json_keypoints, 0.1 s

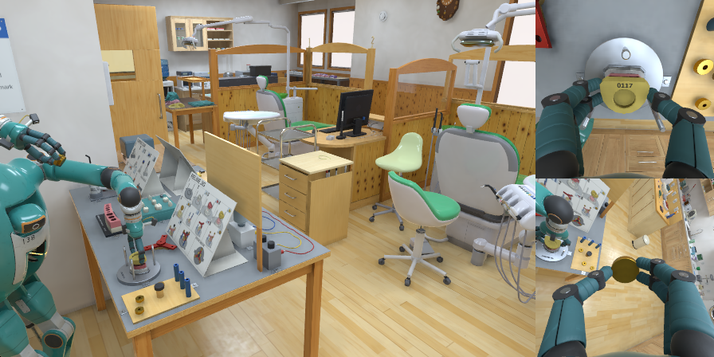R 437 -215 502, 83 5 -56, 50 -52 69, 31, tips 0 -25 145, 12 23 146, -12 23 146. L 541 -23 67, 1 0 -100, 59 -81 0, 57, tips 0 37 145, 12 -38 147, -12 -36 147. Base. Camera 1086 -1164 801, -6 94 -35, 100 6 -1
{"right": {"points": [337.5, -221.6, 568.8, 423.8, -202.0, 483.9, 449.6, -228.3, 519.3], "thumb": [0.0, -25.1, 144.8], "index": [11.5, 23.0, 146.1], "middle": [-11.5, 23.2, 146.1]}, "left": {"points": [539.9, -23.3, 186.8, 563.2, -54.5, 66.9, 517.9, 8.0, 66.6], "thumb": [0.0, 37.4, 145.4], "index": [11.5, -38.0, 146.7], "middle": [-11.5, -35.7, 146.6]}, "base": [0.0, 0.0, 0.000]}

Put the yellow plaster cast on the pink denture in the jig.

{"right": {"points": [337.5, -221.3, 568.8, 427.6, -205.6, 489.1, 445.8, -224.2, 514.2], "thumb": [0.0, -13.5, 141.0], "index": [11.5, 14.9, 143.7], "middle": [-11.5, 15.9, 144.1]}, "left": {"points": [538.9, -23.2, 184.8, 557.8, -48.4, 64.9, 521.3, 2.0, 64.7], "thumb": [0.0, 23.2, 142.7], "index": [11.5, -25.3, 144.9], "middle": [-11.5, -26.4, 144.5]}, "base": [0.1, -0.1, 0.000]}
